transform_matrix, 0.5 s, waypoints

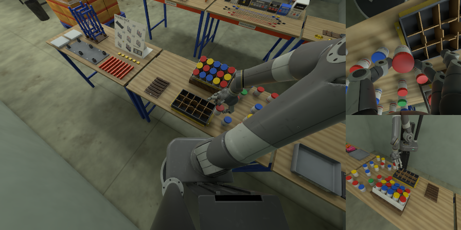R 410 -175 169, 4 2 -100, 82 57 4, 47, tips 0 -37 175, 30 95 176, 0 33 178, -30 99 175. Base. Camera 3 156 859, 45 0 -89, 0 -100 0
matrix: -0.569 0.821 0.036 0.410 0.822 0.569 0.017 -0.175 -0.007 0.039 -0.999 0.169; gripper: 0.047; thumb: 0.000 -0.037 0.175; index: 0.030 0.095 0.176; middle: 0.000 0.033 0.178; ring: -0.030 0.099 0.175
base: 0.000 0.000 0.000

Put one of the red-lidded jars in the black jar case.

matrix: -0.306 0.951 0.040 0.388 0.952 0.306 0.016 -0.095 0.003 0.043 -0.999 0.176; gripper: 0.032; thumb: 0.000 -0.018 0.171; middle: 0.000 0.003 0.168; ring: -0.030 0.095 0.176
